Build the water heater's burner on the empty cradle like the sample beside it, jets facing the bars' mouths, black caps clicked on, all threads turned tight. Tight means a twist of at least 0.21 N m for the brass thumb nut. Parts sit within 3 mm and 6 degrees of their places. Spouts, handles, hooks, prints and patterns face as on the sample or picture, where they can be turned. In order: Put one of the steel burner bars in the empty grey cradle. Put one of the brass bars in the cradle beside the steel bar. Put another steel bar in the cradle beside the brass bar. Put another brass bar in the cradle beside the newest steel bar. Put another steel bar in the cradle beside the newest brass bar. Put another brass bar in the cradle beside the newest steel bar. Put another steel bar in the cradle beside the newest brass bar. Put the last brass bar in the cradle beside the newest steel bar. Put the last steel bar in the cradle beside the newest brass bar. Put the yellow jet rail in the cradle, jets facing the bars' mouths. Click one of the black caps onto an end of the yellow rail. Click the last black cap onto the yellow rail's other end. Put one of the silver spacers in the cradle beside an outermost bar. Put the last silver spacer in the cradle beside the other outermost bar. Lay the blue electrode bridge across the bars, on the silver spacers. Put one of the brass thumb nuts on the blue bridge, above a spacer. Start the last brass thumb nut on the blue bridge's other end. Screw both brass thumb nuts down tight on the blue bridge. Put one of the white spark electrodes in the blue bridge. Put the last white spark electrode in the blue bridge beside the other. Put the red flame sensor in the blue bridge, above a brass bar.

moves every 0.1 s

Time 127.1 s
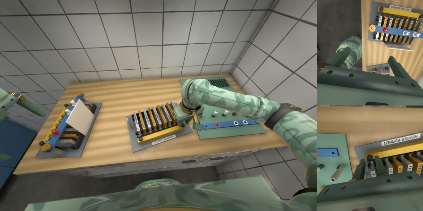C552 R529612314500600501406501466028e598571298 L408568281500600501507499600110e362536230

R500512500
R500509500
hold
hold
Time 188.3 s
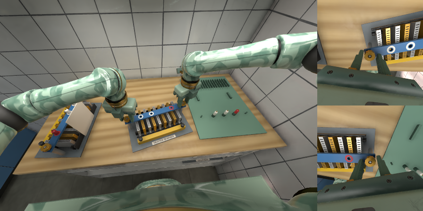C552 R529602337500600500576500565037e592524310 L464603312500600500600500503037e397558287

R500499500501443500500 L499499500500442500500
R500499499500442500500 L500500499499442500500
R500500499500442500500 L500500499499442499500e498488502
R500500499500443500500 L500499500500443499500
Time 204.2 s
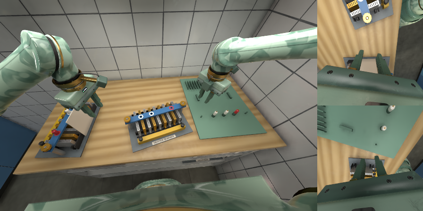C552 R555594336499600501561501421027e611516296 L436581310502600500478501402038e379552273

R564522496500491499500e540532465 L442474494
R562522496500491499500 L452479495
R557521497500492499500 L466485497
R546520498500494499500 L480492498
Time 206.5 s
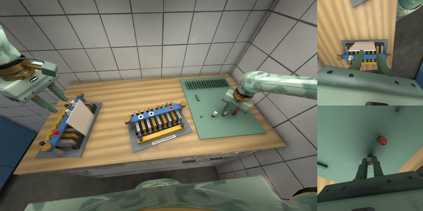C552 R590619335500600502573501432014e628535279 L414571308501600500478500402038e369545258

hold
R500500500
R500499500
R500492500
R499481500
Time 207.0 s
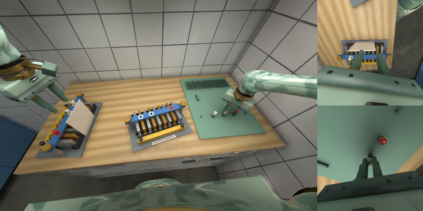C552 R590616335500600502573501432014e628534279 L414571308501600500478500402038e369545258

R494468498
R484461497
R466467496
R449478494499500500500
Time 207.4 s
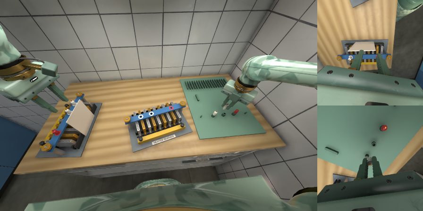C552 R580602334500600502573502431014e628530279 L414571308501600500478500402038e369545259

R439485493e478485532
R436489491e471483536
R436490491e465482537
R435490491e461483536
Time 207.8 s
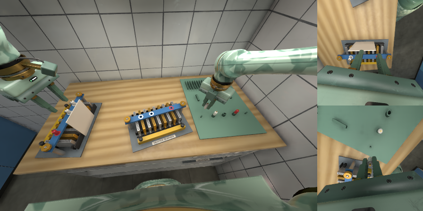C552 R552597330501600502573501431014e615523294 L414571308501600500478500402038e369545258

R435490491
R434490491499500501500
R434489492
R435489491
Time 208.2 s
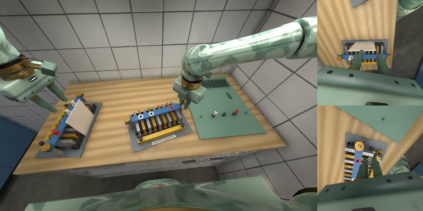C552 R523592326500600501573500431014e593516308 L414571307501600500478500402038e369545258

R435490491
R434490492
R434489492
R436491492
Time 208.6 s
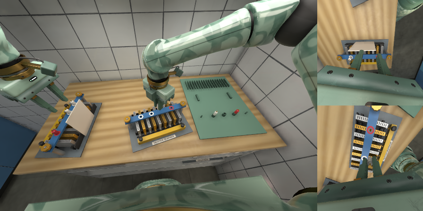C552 R499589322500600501573500431014e567511314 L414571307501600500478500402038e369545258

R443502493
R453514494
R471519496
R486518499
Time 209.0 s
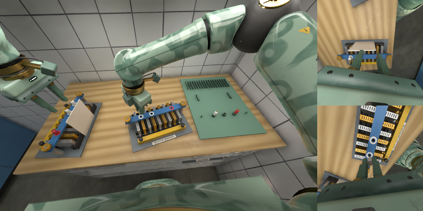C552 R479594319500600501573500431014e548515314 L414571307501600500478500402038e370545258

R495511500
hold
hold
hold
R501503500501500500500
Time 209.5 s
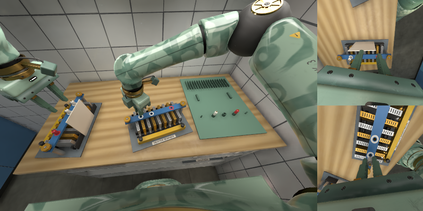C552 R478596319499600501573501431014e546517314 L414571307501600500478500402038e369545258

R502506500501500499500e499505501
R502507499e501508502
R500508499e499506501
R500509500e500506501
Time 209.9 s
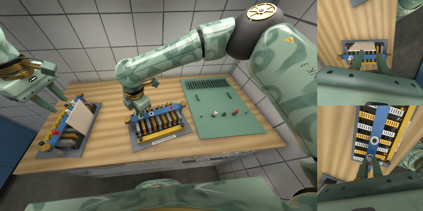C552 R478599319500600502573501431014e546519315 L414571307501600500478500402038e369545258

R500509500e499506501
R500508499
R500505500
hold
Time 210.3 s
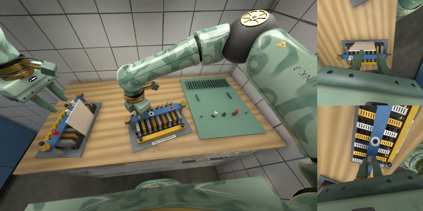C552 R478602319500600502573501431014e545521315 L414571307501600500478500402038e369545258

hold
hold
R500500499500500500510
R500500499500500500508
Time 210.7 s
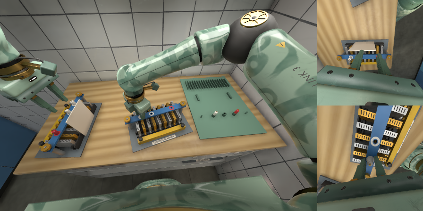C552 R478603319500600502573501431024e545522315 L414571307501600500478500402038e369545258

hold
hold
R500498500
R500491500
R501481500
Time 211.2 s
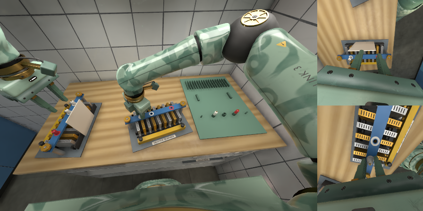C552 R478601319500600502573501431022e545521315 L414571307501600500478500402038e369545258

R506468500
R514460501500500500505
R530468503500499500500
R545483506500498500500
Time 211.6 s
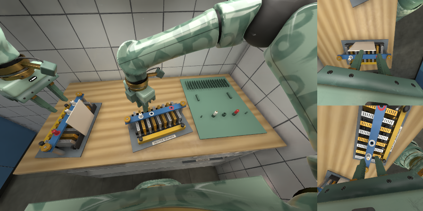C552 R485587320500600502573502432027e554511314 L414571307501600500478500402038e370545259

R557498508500496500500 L501499500
R563508508499495499500
R565513508499494499500
R565514508500494500500e562517487
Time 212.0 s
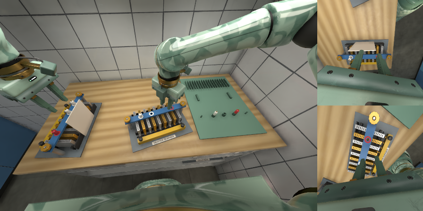C552 R510589324499600502578502437027e579512312 L414571307501600500478500402038e369545258

R565514508500494500500e561519482
R566513508499494499500e557518477
R565514508499494499500
R565514509500494499500
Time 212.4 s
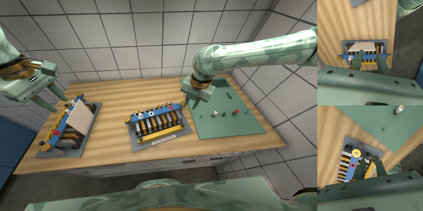C552 R535594328499600502582502443027e604521303 L414571308501600500478500402038e369545259

R566514508500494499500
R565514507500495499500
R560517507500496499500
R552521506499497499500
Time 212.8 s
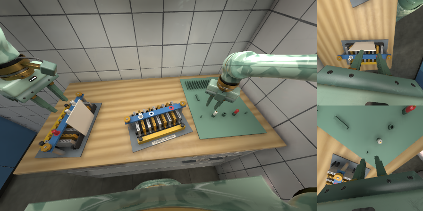C552 R565601332499600502587502451027e621528288 L414571308501600500478500402038e369545259

R535521504
R518518502500499499500
R507510501
R502503500
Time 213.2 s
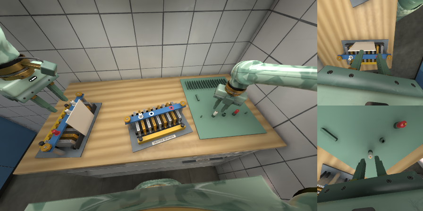C552 R575608334500600501588500453027e625532284 L414571307501600500478500402038e369545258

hold
hold
R499506499
R499513499501500500500
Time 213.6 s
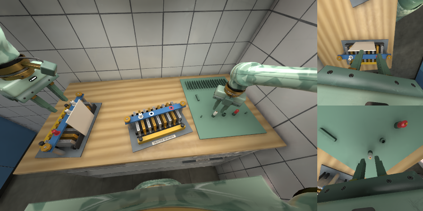C552 R575610334500600501588500453027e625532284 L414571308501600500478500402038e369545259

R500520499
R500523499
R500517499
R500508500500501500473
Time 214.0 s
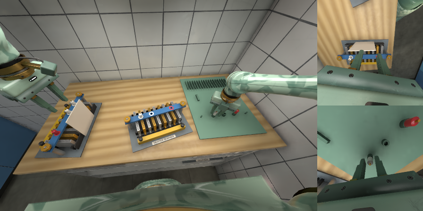C552 R575618333500600501588501453026e624536286 L414571307501600500478500402038e369545258

hold
hold
hold
R500498499
R500491499
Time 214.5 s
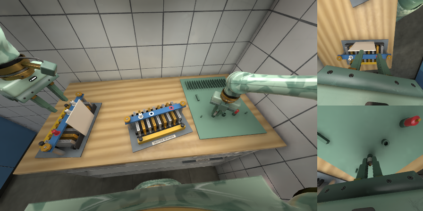C552 R575618333500600501588501452013e624536286 L414571307501600500478500402038e369545258

R499481500
R492469499
R481462498
R463468496e484481519
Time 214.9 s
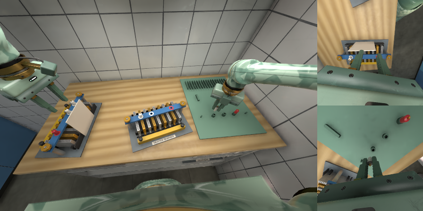C552 R569604333500600502588501452013e623532286 L414571308501600500478500402038e369545259

R446477494
R438482494
R436484493
R436485493
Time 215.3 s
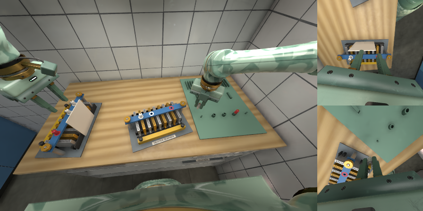C552 R543597330501600502588500452013e609524300 L414571308501600500478500402038e369545258

R436485493
R435485493
R435485493
R435485493
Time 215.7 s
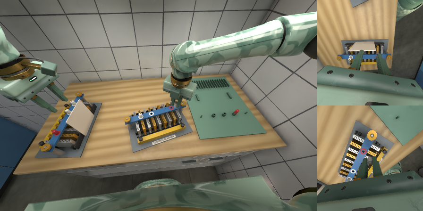C552 R514590326501600501588500452013e586517311 L414571308501600500478500402038e369545258

R437487494
R445500494
R455513495
R471519498
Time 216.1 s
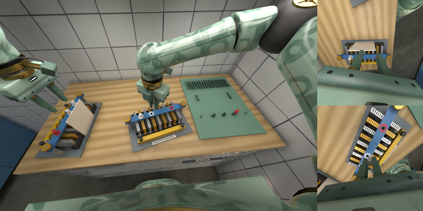C552 R492592323500600501588500452013e563516315 L414571308501600500478500402038e369545259

R486518500
R496511500
R500504499
hold
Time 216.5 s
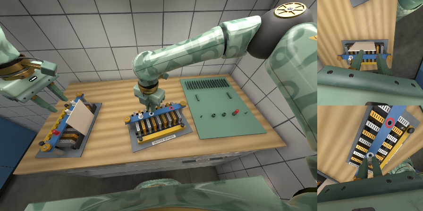C552 R490596323500600501588501452013e559519316 L414571308501600500478500402038e369545258

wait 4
R501500500
hold
hold
hold
R500502499
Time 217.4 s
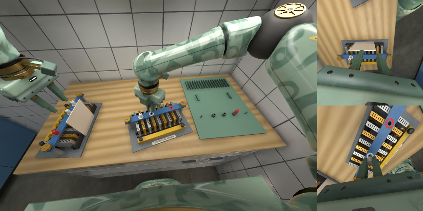C552 R490596324500600501588501452013e559519316 L414571308501600500478500402038e369545258

R499505498
R499507498
R500507499
R500508500
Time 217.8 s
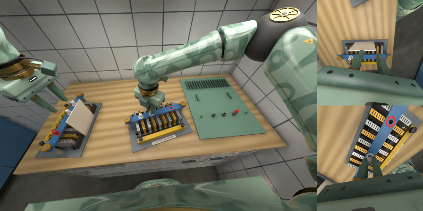C552 R490599323500600501588501452013e559521317 L414571308501600500478500402038e369545258

R500509500
R500507499
R500505499
hold
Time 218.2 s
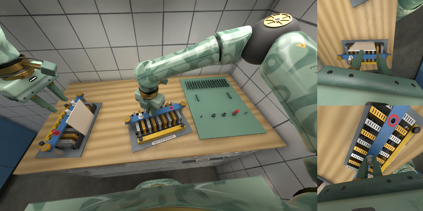C552 R490602323500600501588501452013e558523317 L414571308501600500478500402038e369545258

hold
R500500500
hold
R501500500500499500510
R501499500500499500508
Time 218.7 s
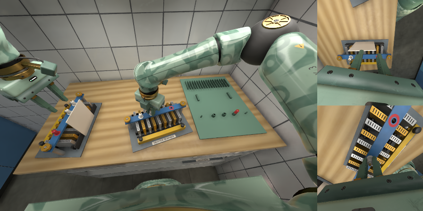C552 R490603323500600501588501452014e558523317 L414571308501600500478500402038e369545258

hold
hold
R500498499
R500491499
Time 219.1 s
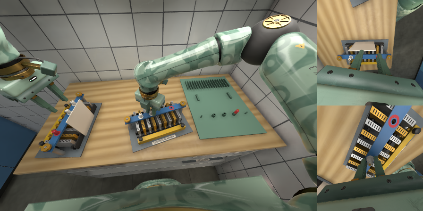C552 R490602323500600501588501453021e558523317 L414571308501600500478500402038e369545258

R501481500
R506467500
R514459501500500500505
R531468503
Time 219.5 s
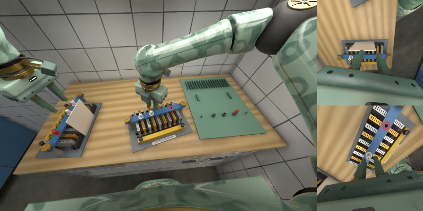C552 R493590324499600502588501453023e563515315 L414571308501600500478500402038e369545258

R547484504
R560498506
R565507507500501499500e560511486
R566511507e559515482
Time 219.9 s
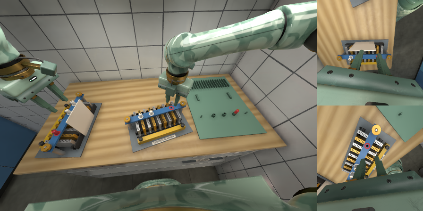C552 R517587327499600502588502452026e586514311 L414571308501600500478500402038e369545258

R567512506
R568512506
R568512506
R567512506
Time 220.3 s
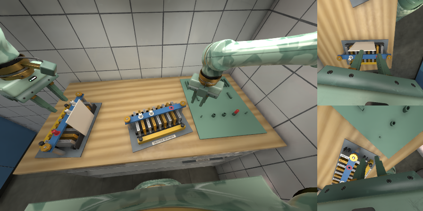C552 R546592330499600502588501452026e610521299 L414571307501600500478500402038e369545258

R567512506
R568511507
R568511506
R568512506
